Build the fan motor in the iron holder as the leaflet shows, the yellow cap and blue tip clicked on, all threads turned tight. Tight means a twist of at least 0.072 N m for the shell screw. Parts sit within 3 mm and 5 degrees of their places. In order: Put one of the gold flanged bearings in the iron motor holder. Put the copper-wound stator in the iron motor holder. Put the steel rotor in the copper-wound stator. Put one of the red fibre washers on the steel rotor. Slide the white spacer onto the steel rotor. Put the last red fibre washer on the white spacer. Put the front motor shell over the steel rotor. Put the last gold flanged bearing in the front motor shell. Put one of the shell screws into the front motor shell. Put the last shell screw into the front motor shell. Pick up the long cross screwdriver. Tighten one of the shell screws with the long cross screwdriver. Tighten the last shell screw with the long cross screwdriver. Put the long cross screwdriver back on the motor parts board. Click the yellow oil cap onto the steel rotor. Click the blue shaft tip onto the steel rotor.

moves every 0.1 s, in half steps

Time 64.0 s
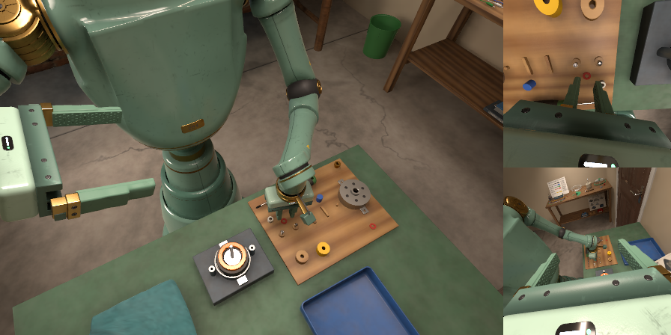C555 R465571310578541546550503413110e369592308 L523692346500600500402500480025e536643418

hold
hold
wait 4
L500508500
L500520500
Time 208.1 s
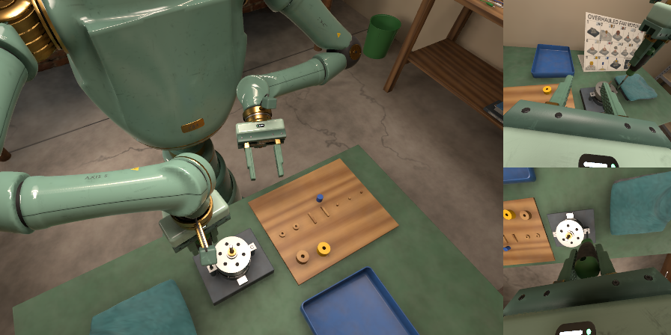C555 R475649310501600497419499441032e404585302 L509645347514533406401500485052e562626437

R498506499500616500500
R498506499500614500500
R498506499500614500500
R497506501500614500500
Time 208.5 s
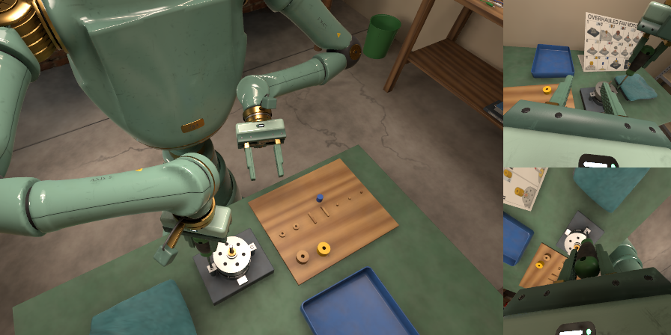C555 R476649310498600497404499529032e405590303 L509645347514533406401500485052e562626437

R497506501498608499500
R497506501500570500500
hold
R500506500500506500500
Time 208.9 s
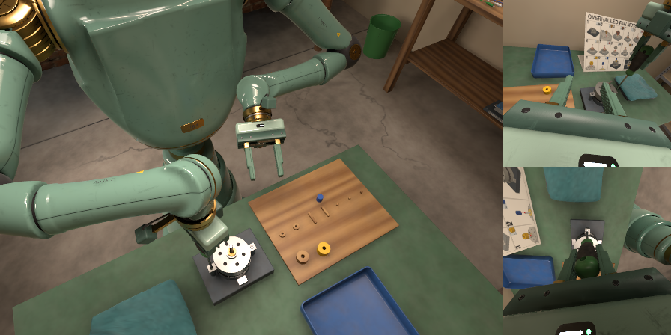C555 R475649310497600498430499572032e405594304 L509645347514532406401500485052e562626437

hold
hold
R498494499500492500500
R498484499500478500500
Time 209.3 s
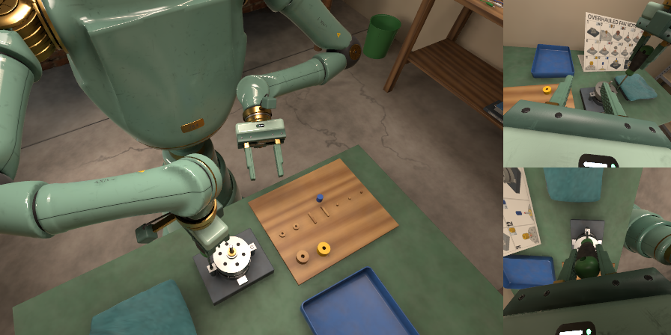C555 R475648310497600498429499571032e405594304 L509645347514533406401500485052e562626437

R498482499500442500500
R499490502500404500500
R500496500500384500500
R500498500500382500500
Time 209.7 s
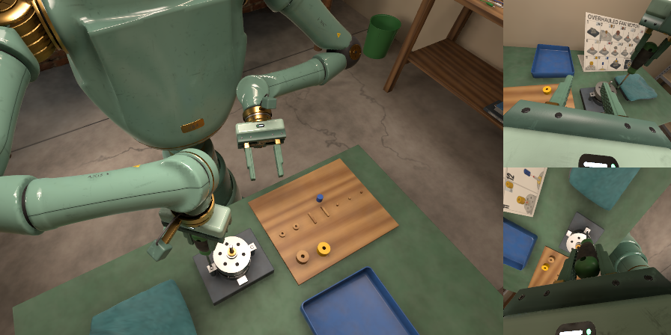C555 R475646310498600497402499518032e404588302 L509645347514532406401500485052e562626437

R500498500500382500500
R500498500500380500500
R500496500500380500500
R500496500500382500500
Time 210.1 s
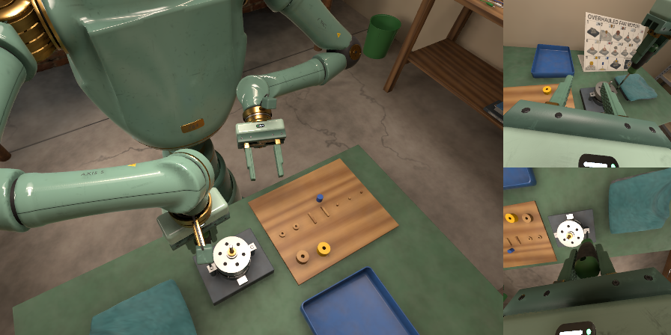C555 R475646309501600497423499436032e403581301 L509645346514532406401500485052e562626437

R500498500500380500500
R500498500500380500500
R500498500500380500500
R500498500500380500500
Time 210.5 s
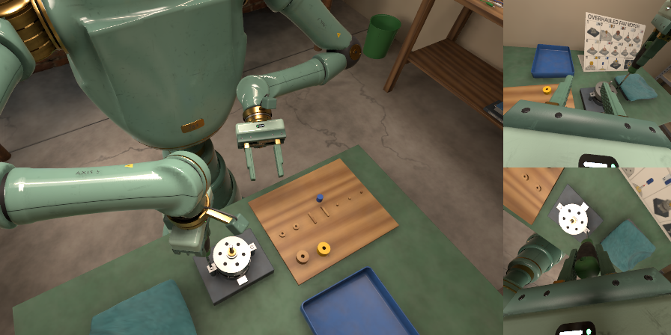C555 R475646309503600499500499400032e403576301 L509645346514533406401500485052e562626437

R501498503500382500500
R501498503500382500500
R500498500500380500500
R498500499500380500500
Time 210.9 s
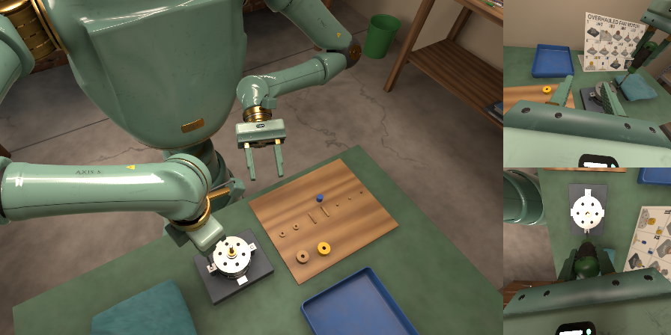C555 R475646310502600502569500428032e405571301 L509645346514533406401500485052e562626437

R500498500500380500500
R499498502499380502500
R499498502499380502500
R499500502500380500500
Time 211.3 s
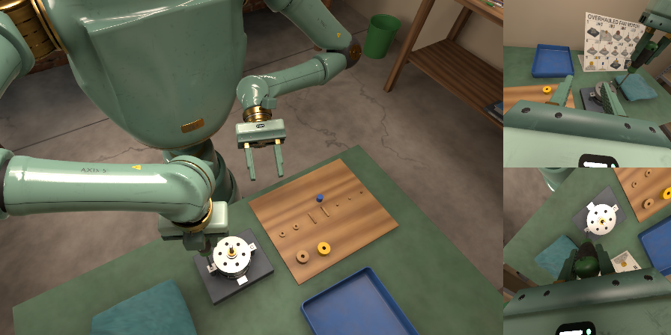C555 R475646310499600503598500518032e408567302 L509645346514533406401500485052e562626437

R499500502500380500500
R499504502499388502500
R500510500499430502500
R500514500
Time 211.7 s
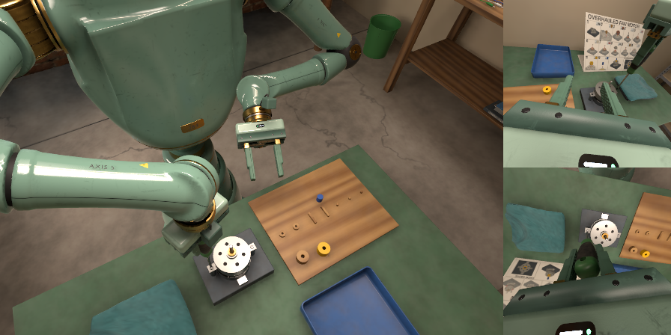C555 R475647310497600502561500579032e410564303 L509645347514533406401500485052e562626437

R499512502500502500500
R499508502500520500500
R500506500500560500500e489522496
R498506499501598498500
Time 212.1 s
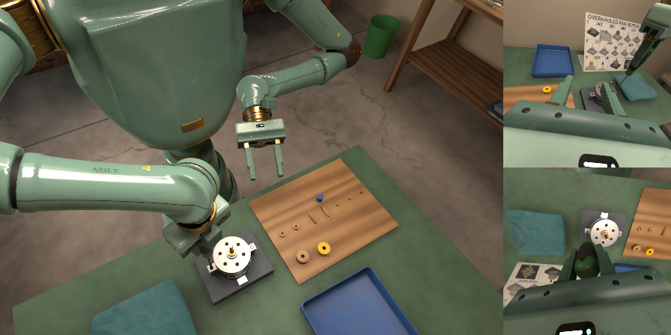C555 R475649310497600502574501567032e410567302 L509645347514532406401500485052e562626437

R498506499501616498500
R498506499501622498500
R500506500500622500500
R500506500500622500500
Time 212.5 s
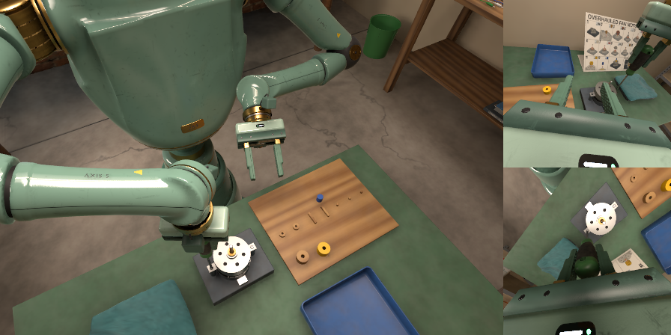C555 R475649310500600503599500488032e407571301 L509645347514532406401500485052e562626437

R498506499501622498500
R498506499499622497500
R498506499501622498500
R499506497500622500500
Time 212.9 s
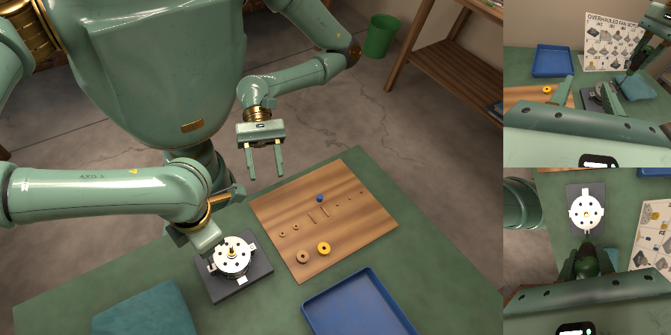C555 R475649310502600502563500422032e404575301 L509645347514532406401500485052e562626437

R501506498500622500500
R500506500498622499500
R498506499498622499500
R498506499499622497500
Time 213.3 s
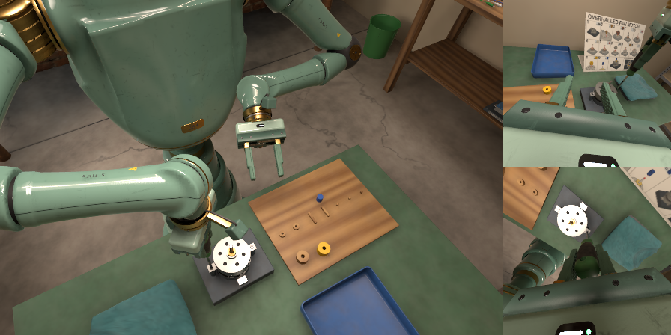C555 R475649310502600498470499405032e404580301 L509645347514532406401500485052e562626437

R498506499501622498500
R498506499500622500500
R498506499500622500500e502538505
R498506499500622500500
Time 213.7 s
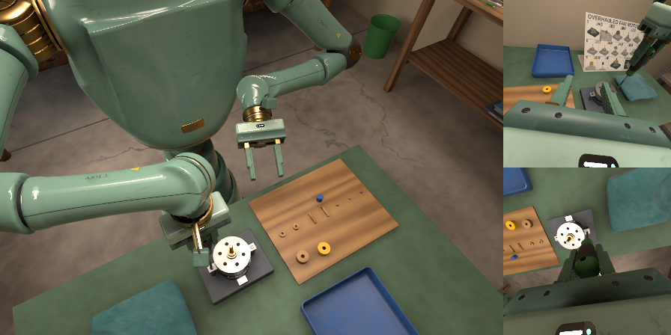C555 R475649310500600497408499462032e404586302 L509645347514533406401500485052e562626437

R498506499500622500500
R498506499500622500500
R498506499500622500500
R497506501500614500500
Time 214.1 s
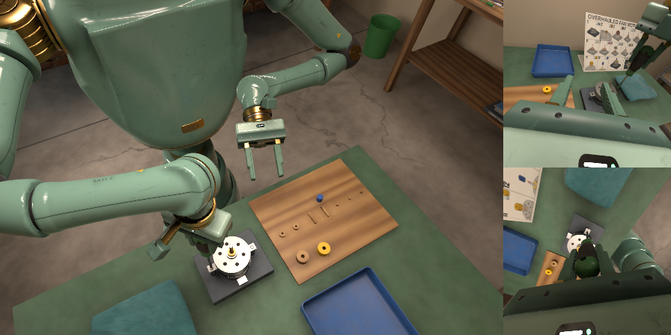C555 R475649309498600497407499537032e405592303 L509645347514533406401500485052e562626437

R499506502498574499500
hold
R498506499500506500500
hold
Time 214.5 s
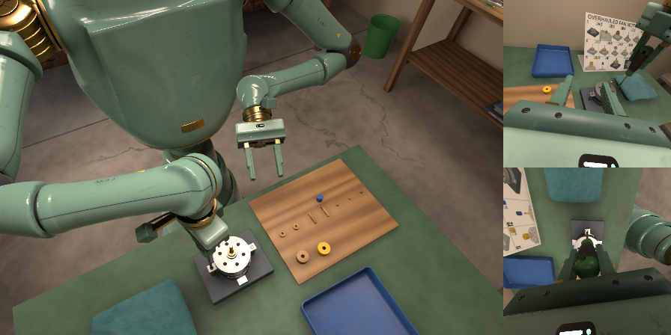C555 R475649310497600497431500572032e405594304 L509645347514532406401500485052e562626437

R498504499500500500500
R500494500500494500500
R500484500500480500500
R500482500500440500500
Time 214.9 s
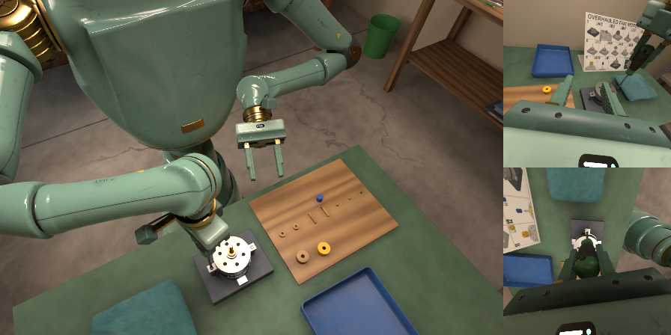C555 R475648309497600498428499570032e405593303 L509645346514533406401500485052e562626437

R500490500500402500500
R500496500500386500500
R498498499500382500500
R498498499500380500500
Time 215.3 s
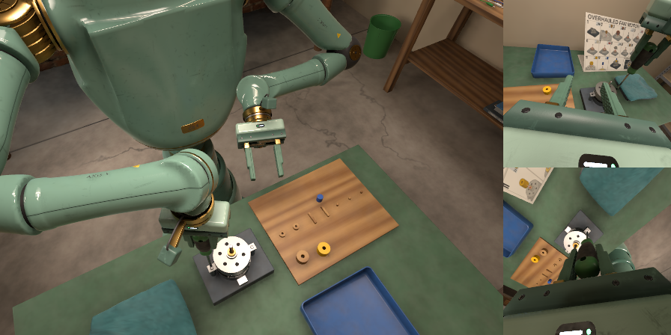C555 R475646309499600496400499507032e404587302 L509645346514532406401500485052e562626437

R500496500500380500500
R502496501498382499500
R500498500498382499500
R499500502500380500500
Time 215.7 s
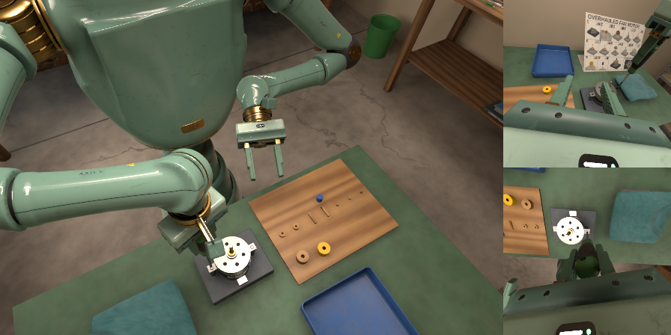C555 R475646309503600497439499421032e403581301 L509645346514533406401500485052e562626437

R500498500502380501500
R500498500500380500500
R500498500500382500500
R499498502500382500500
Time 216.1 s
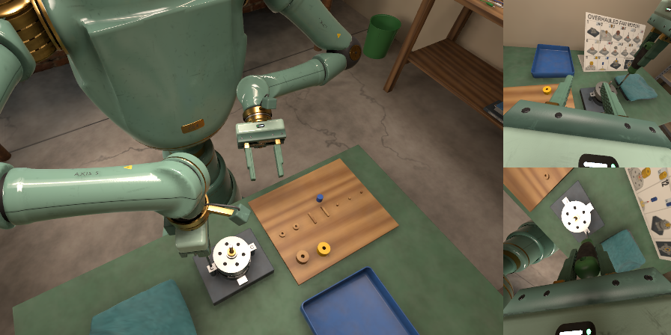C555 R475646309504600500511500401032e403575301 L509645346514533406401500485052e562626437

R499498502500380500500
R499498502500380500500
R500498500500382500500
R500498500500380500500
